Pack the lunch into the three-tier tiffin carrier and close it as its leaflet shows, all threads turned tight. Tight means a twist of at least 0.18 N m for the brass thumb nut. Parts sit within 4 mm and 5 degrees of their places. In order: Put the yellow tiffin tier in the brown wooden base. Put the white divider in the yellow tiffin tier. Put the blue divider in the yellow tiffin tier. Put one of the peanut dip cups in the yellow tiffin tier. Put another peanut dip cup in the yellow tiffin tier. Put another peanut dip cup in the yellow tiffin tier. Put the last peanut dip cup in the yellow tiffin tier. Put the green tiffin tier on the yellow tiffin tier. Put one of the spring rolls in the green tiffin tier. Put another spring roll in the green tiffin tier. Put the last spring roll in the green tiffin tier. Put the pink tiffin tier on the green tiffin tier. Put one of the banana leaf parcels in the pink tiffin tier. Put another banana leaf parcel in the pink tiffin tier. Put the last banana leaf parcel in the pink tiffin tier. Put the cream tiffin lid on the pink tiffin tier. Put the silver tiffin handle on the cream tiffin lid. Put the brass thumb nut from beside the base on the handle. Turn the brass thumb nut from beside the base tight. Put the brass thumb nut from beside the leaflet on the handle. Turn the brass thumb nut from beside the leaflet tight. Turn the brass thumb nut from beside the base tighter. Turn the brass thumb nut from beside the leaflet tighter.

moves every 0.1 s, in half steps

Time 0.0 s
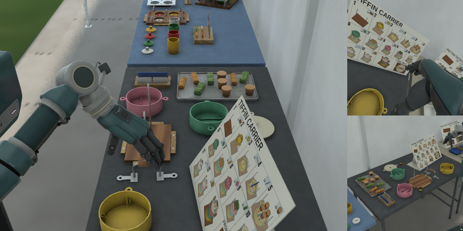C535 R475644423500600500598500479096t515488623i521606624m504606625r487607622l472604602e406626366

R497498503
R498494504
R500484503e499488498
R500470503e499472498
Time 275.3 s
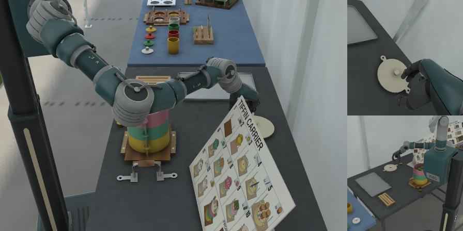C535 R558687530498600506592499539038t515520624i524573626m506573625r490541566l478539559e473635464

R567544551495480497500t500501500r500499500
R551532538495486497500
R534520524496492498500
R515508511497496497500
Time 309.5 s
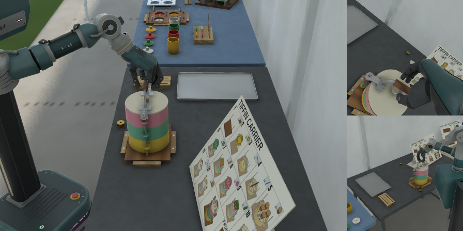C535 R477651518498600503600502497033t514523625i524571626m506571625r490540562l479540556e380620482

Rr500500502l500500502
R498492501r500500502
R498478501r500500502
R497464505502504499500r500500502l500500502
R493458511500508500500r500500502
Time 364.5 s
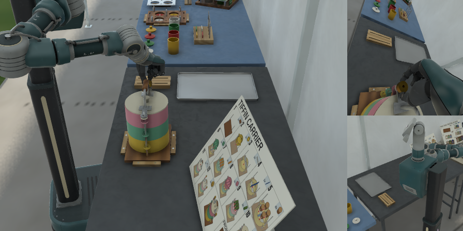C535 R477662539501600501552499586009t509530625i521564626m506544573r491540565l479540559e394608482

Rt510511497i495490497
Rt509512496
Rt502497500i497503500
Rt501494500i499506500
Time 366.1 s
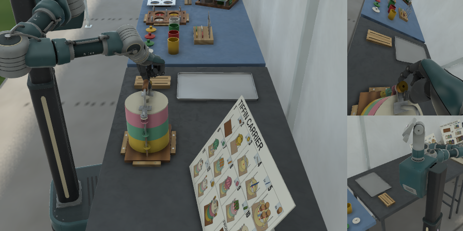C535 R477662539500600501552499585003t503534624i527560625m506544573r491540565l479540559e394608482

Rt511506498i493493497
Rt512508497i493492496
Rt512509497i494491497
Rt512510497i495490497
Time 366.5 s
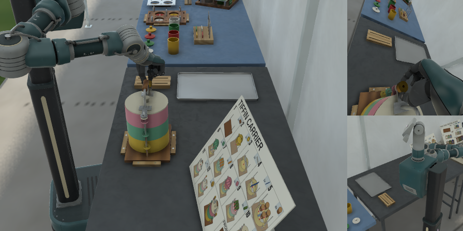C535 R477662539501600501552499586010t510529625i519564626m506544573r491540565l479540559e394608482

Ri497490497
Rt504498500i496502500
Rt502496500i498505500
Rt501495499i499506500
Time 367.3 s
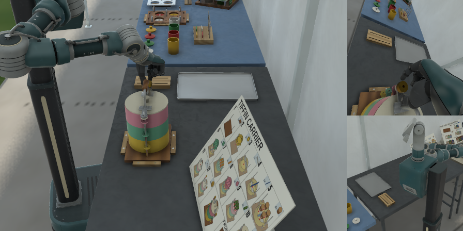C535 R477662539501600501552499585016t504525625i526568626m506544573r491540565l479540559e394608482

Rt491509500i508492500
Rt501511500i500490499
Rt509513499i494488497
Rt510513498i493487496
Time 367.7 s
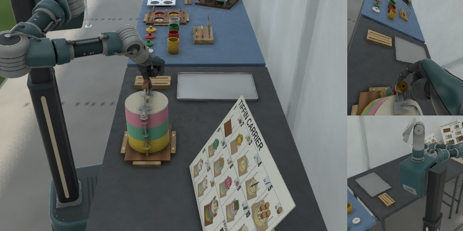C535 R477662539501600501552499585002t501535625i529559625m506544573r491540565l479540559e394608482

Rt510506499i495492497
Rt510506499i495492497
Rt511506499i494493497
Rt511506498i493493497
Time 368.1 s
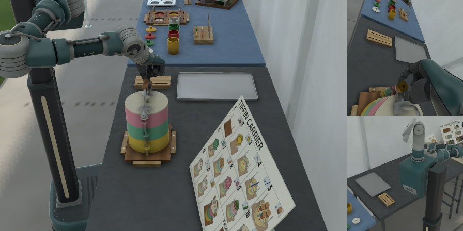C535 R477662539500600501552499585005t503533625i526561626m506544573r491540565l479540559e394608482

Rt512507497i493492496
Rt512509497i493492497
Rt512510497
Rt511512497i496490497
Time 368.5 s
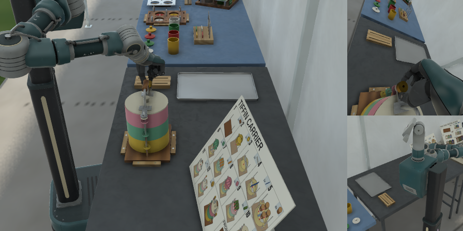C535 R477663539501600501552499586011t511528625i519564626m506544573r491540565l479540559e394608482

hold
Rt503498500i497503500
Rt501495499i498506500
Rt499495499i500506500
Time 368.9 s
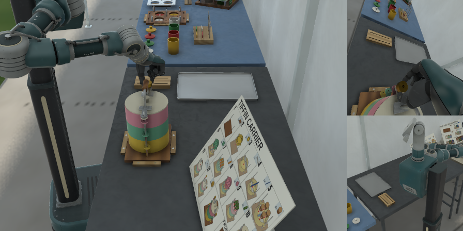C535 R477662539501600501552499586016t514525624i515568626m506544573r491540565l479540559e394608482

Rt494498500i506503500
Rt488502500i513498500
Rt484507500i515493500
Rt488509500i511492500
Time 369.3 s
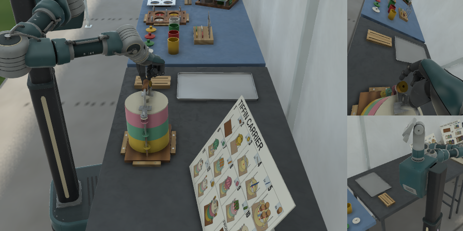C535 R477662539501600501552499585013t500527624i529566626m506544573r491540565l479540559e394608482

Rt496510500i503491499
Rt506512500i496489498
Rt511513499i493487497
Rt511507499i494491497
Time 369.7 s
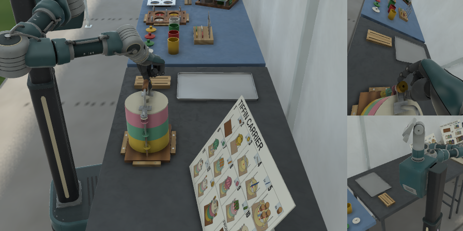C535 R477662539501600501552499585002t500535625i529559626m506544573r491540565l479540559e394608482

hold
Rt511506499i494492497
Rt512507499i494492497
Rt512507498i493492497
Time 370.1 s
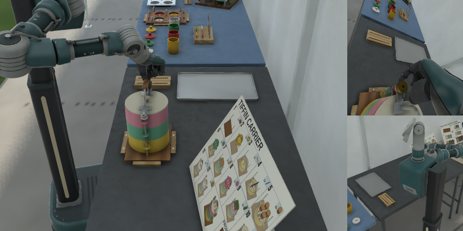C535 R477662539501600501552499586006t504532625i526562626m506544573r491540565l479540559e394608482

Rt513508497i493491496
Rt513509497i494490496
Ri495489496
Rt510512497i497489497
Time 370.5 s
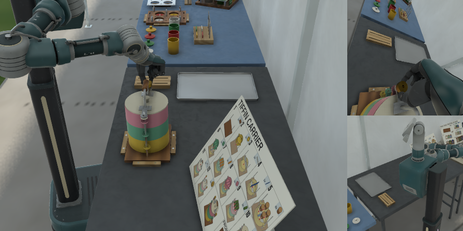C535 R477662539501600501552499586011t513528625i517564626m506544573r491540565l479540559e394608482

R497500503t503498500i496502500
Rt501495499i498505500
Rt500494499i499506500
Rt496496500i504504500
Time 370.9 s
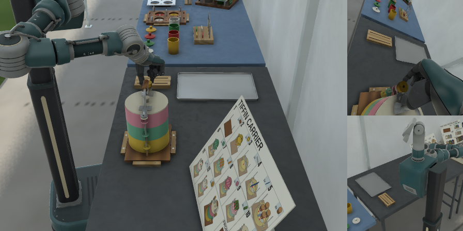C535 R477663539500600501552499585018t514524624i515569626m506544573r491540565l479540559e394608482

Rt490500500i511500500
Rt485506500i515495500
Rt485509500i514492500
Rt493509500i507492499
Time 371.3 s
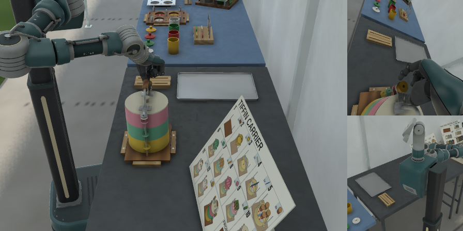C535 R477663539500600501552499585011t498528625i531565626m506544573r491540565l479540559e394608482

Rt503511499i499490498
Rt510513499i493487497
Rt511508500i493490498
hold
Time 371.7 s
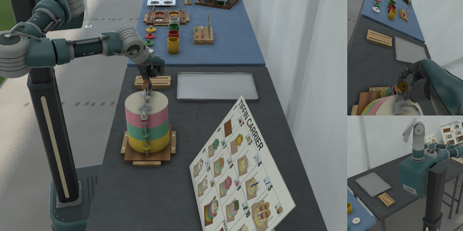C535 R477662539501600501552499585002t501535625i529559625m506544573r491540565l479540559e394608482

Rt509506500
Rt509507499i496492497
Ri496492497
hold
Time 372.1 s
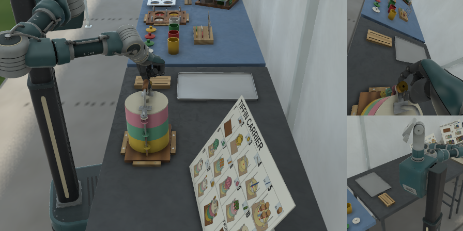C535 R477662539501600501552499586004t503533625i528560626m506544573r491540565l479540559e394608482

Rt509507499i496492497
Rt509508498i496492497
Ri496492497
Rt499499499i499502500
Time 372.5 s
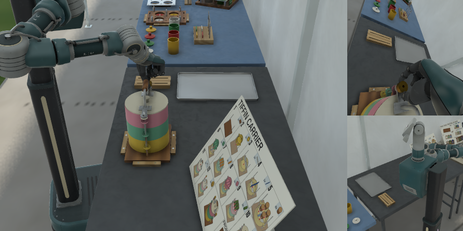C535 R477663539501600501552499586006t505532624i526561626m506544573r491540565l479540559e394608482

Rt497497500i501504500
Rt496496500i503505500
Rt497497500
Rt496499500i503501500
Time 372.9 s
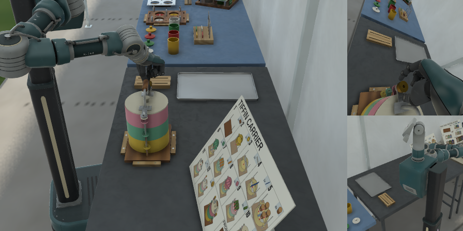C535 R477663539500600501552499585012t501528624i529566626m506544573r491540565l479540559e394608482

Rt496502500i504498500
Rt496503500i504497500
Rt498504500i502496500
Rt503507500i497493499
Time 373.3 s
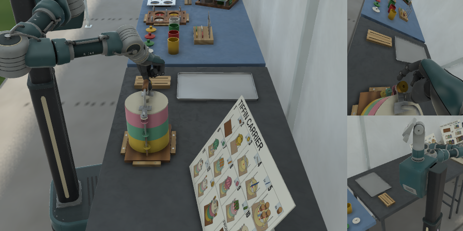C535 R477663539501600501552499585007t497531624i533562626m506544573r491540565l479540559e394608482

Rt509511499i494489497
Rt511512499i493488497
Rt511506500i495492498
hold
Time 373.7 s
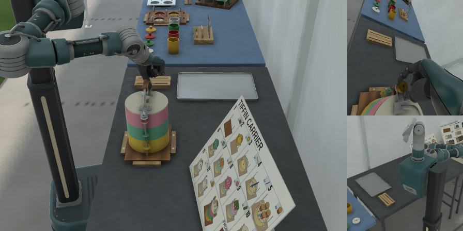C535 R477663539501600501552499585002t501535625i529559626m506544573r491540565l479540559e394608482

hold
hold
Ri496492497
hold
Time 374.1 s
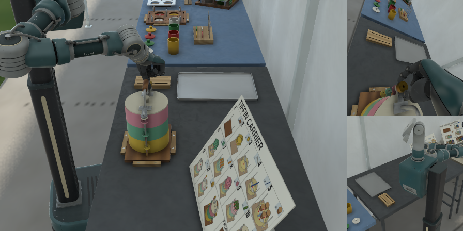C535 R477662539501600501552499585003t502534625i529559626m506544573r491540565l479540559e394608482

hold
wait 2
Rt505508498
Rt500502499i500498499
Rt496497500i504503500
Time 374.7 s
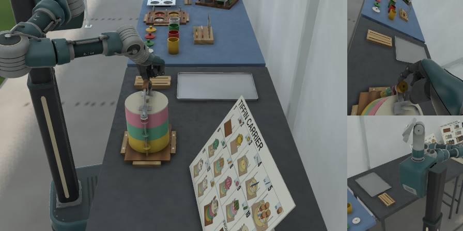C535 R477663539500600501552499586003t501534624i529560625m506544573r491540565l479540559e394608482

Rt497495500i503505500
Rt502493500i498507500
Rt509492500i491508500
Rt514493500i486507500
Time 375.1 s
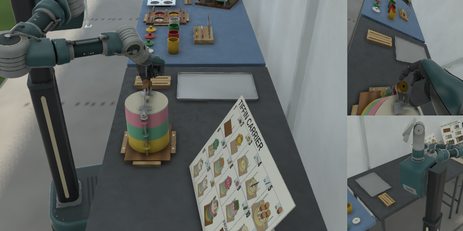C535 R477663539501600501552499585015t504526624i525568625m506544573r491540565l479540559e394608482

Rt499500500i501500500
Rt501500500i499500500
Rt506498500i495501500m500499501l500499501
Rr499500501
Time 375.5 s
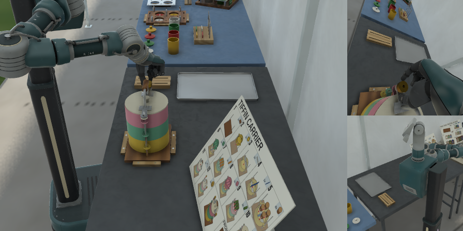C535 R477663539501600501552499585018t511524625i519570626m506544574r491540565l479539559e394608482

Rt507508500i493501500
Rt502507500i497496500
Ri499495500
Rt500500499i500494500
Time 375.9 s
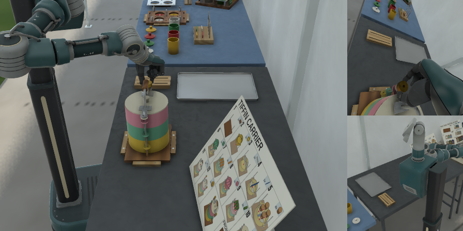C535 R477663539501600501552499585013t515528625i515567626m506543574r490540566l479539560e394608482

Ri500494499
Rt500505499i500497499
Rt501510498i501494498m500500498r500500498l500500499
Rt501515497i501491498m500500497r500500497l501500497
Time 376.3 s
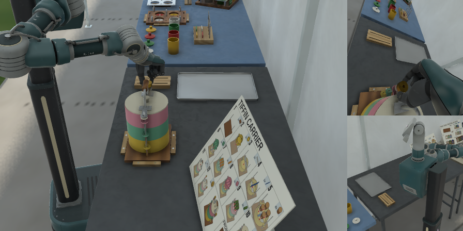C535 R477663539501600501552499585011t515528625i515565625m507543573r490540565l478539559e394608482

Rt501515496i502489497
Rm500500497r500500497
Rm500500497r500500497l501501497
Rm500500497
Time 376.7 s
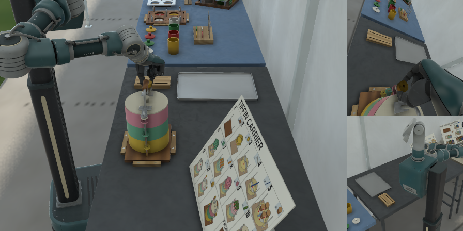C535 R477663539501600501552499585010t515529624i515565625m507543570r490540562l479540556e394608482

Rm500500497r500500497
Rm500500497r500501497l500500498
hold
Rt501513497m500500497r500501497l500500498
hold
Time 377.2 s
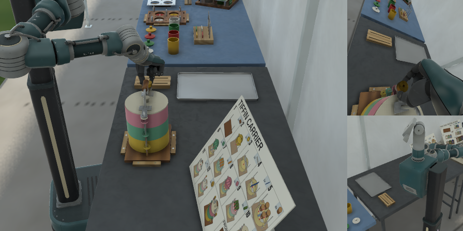C535 R477663539501600501552499585011t515529625i515565625m507544565r490541558l479540553e394608482

hold
Rm500501498r500501499l500501499
hold
hold
Rm500501499r499501499l500501499
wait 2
Rt501509498i501491498m500500501r500500501l500500501
Rt500498500i500502500m500499502r500499502l500499502
Rt499495500i501505500m500499503r500499503
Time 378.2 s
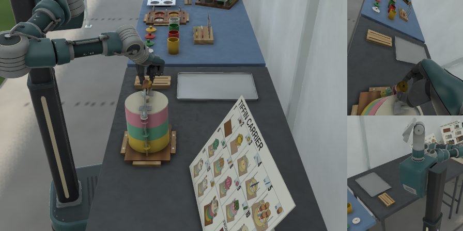C535 R477663539501600501552499585013t515527625i515566625m507545564r490542557l478541552e394608482

Rt495497500i506504500m500500503l501499502
Rt489501500i511500500m500500503r500500502
Rt485506500i514495500r500500502l501500502
Rt487508500i512493500m500500502
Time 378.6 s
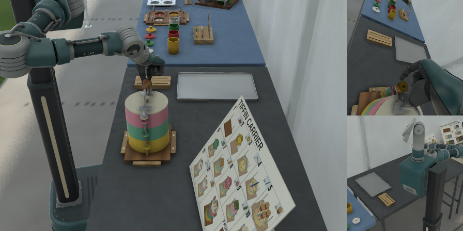C535 R477663539501600501552499585013t502528625i528566626m507544567r490541560l478541554e394608482

Rt495509500i504491500r500500502
Rt505511499i497489498l500500501
Rt510513499i492487497m500500501
Rt512508500
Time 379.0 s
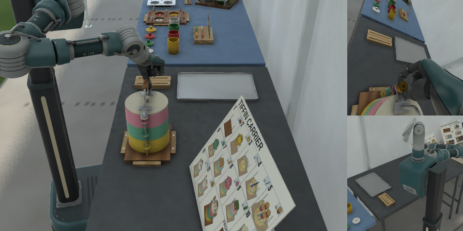C535 R477663539500600501552499585002t501535625i529559626m507545568r490541562l478541556e394608482

Ri495491497
Rt511507499i495491497
Rt512508498i494491496m500500501l501500501
Rt513508497i493491496r500500501
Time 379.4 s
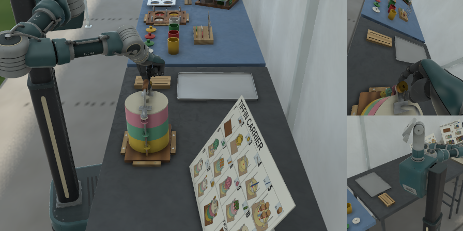C535 R477663539500600501552499586006t504532625i526561626m507545569r490541562l478541556e394608482

Rt513510497i493491496
Rt513511497i493490496
Rt512513496i494489496
Rt511514496
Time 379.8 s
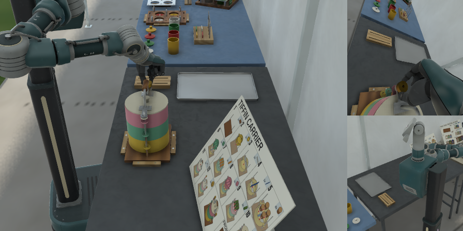C535 R477663539501600501552499585011t512528625i516565626m507545570r490542563l479541557e394608482

Rt506500500i498501500
Rt503497500i499504500
Rt502496500i499505500
Rt499497499i502503499
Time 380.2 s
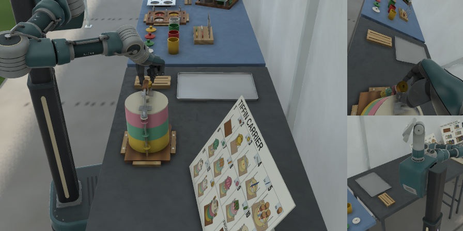C535 R477663539501600501552499586017t516525625i514569626m507545570r490542563l479541557e394608482

Rt491500500i508500500
Rt485504500i515496500
Rt484508500i515493500
Rt491509499i509492499
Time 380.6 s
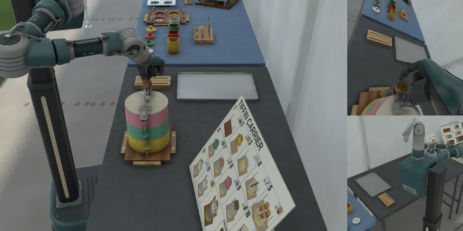C535 R477663539501600501552499585011t500528625i530564626m507545570r490542563l479541557e394608482

Rt500511499i500490498
Rt508513499i494488497
Rt510512499i493487497
Rt511508500i494491498
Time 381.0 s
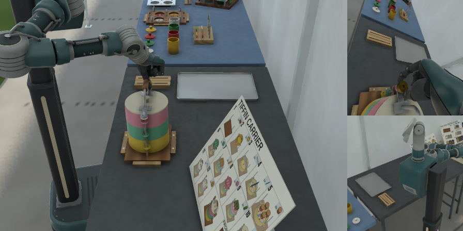C535 R477663539500600501552499585002t501535625i529559625m507545570r490542563l479541557e394608482

Rt512507499
Ri493492496
Rt512509498i493491496
Rt512510497i492491496
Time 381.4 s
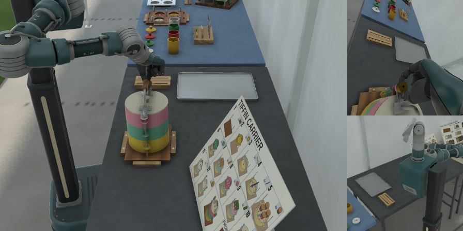C535 R477662539501600501552499586007t506531625i524562626m507545570r490542563l479541557e394608482

Rt512511496i493490496
Rt511512496i494489496
Rt510513496
hold
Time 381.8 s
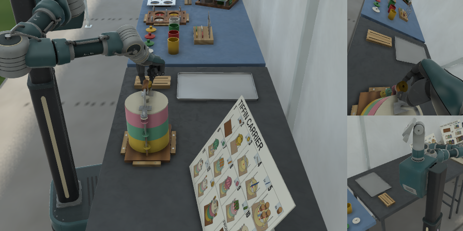C535 R477663539501600501552499586011t515528625i516564625m507545570r490542563l479541557e394608482

Rt503499499i499503500
Rt501496499i499506500
Rt500496500i500505500
Rt493498500i505503500
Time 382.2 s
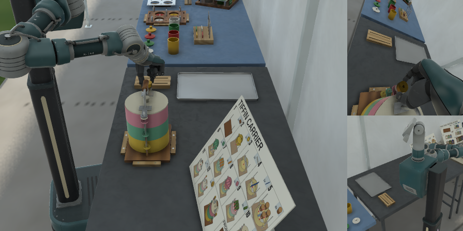C535 R477663539501600501552499585017t516525625i515569625m507545570r490542563l479541557e394608482

Rt487502500i512498500
Rt483507500i515493500
Rt488509500i512492500
Rt497510500i504491499
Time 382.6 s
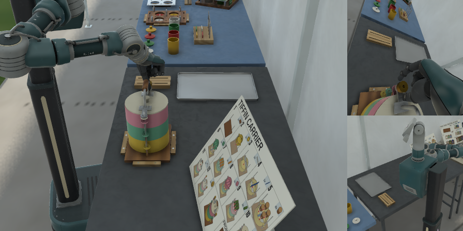C535 R477663539500600501552499585008t499531625i531563626m507545570r490542563l479541557e394608482

Rt506512499i496489498
Rt510513499i493487497
Rt511507500i494491498
Ri495492497
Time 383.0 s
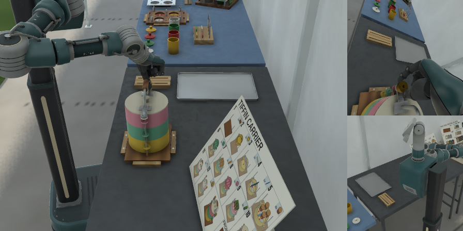C535 R477662539501600501552499585002t502535625i528559626m507545570r490542563l479541557e394608482

Rt511507499i494492497
Rt511508498i494492496
Rt512508497i493492496
Rt512509497
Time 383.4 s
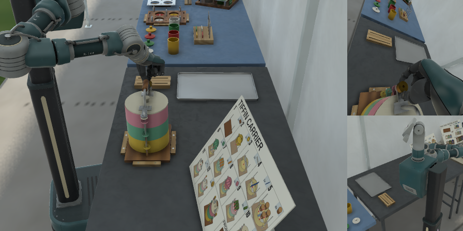C535 R477663539500600501552499586008t506531625i523562626m507545570r490542563l479541557e394608482

Rt512511496i494490496
Rt511512496i495489496
Rt510513496
Rt504499500i497502500
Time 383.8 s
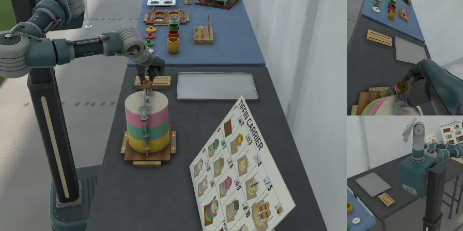C535 R477663539501600501552499586011t514528625i516564625m507545570r490542563l479541557e394608482

Rt502497500i499505500
Rt500496500i500505500
Rt496498500i504503500
Rt490501500i510500500
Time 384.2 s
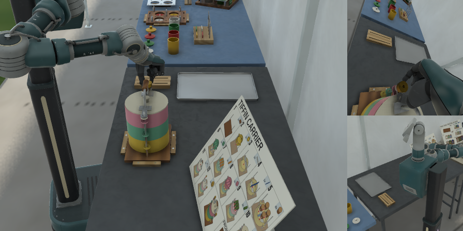C535 R477663539501600501552499585017t512524625i518569625m507545570r490542563l479541557e394608482

Rt486505500i514495500
Rt487508500i513493500
Rt494509500i506492500
Rt503511499i498490498
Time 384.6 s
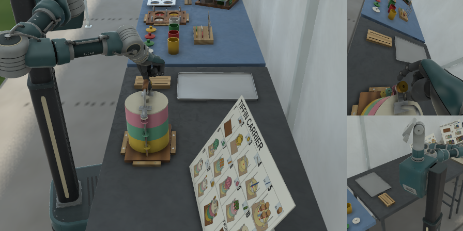C535 R477663539501600501552499585006t499532625i532561626m507545570r490542563l479541557e394608482

Rt509513499i493487497
Rt511509499i493490497
Rt510507500
hold
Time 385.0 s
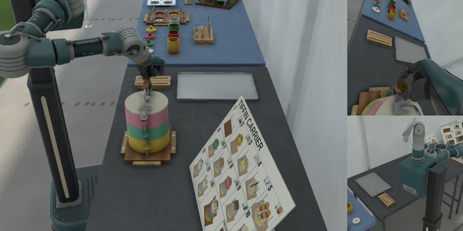C535 R477663539500600501552499585003t502534625i528559625m507545570r490542563l479541557e394608482

Rt510508499i496491497
Rt510508499
Ri495492497
Rt510508499
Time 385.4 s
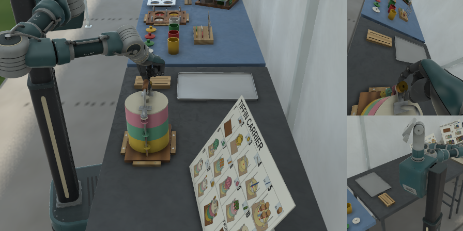C535 R477663539500600501552499586005t503533625i527560626m507545570r490542563l479541557e394608482

hold
hold
Rt507512497i497489496
Rt504508498i499493497
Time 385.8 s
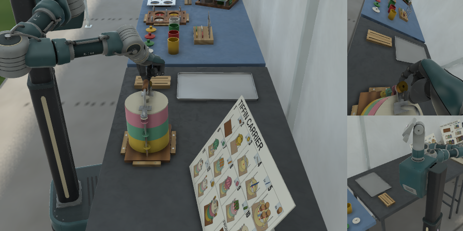C535 R477663539500600501552499586006t504532625i526561626m507545570r490542563l479541557e394608482

Rt499501499i501501499
Rt497497500i503504500
Rt499496500i500505500
Rt504494500i496505500
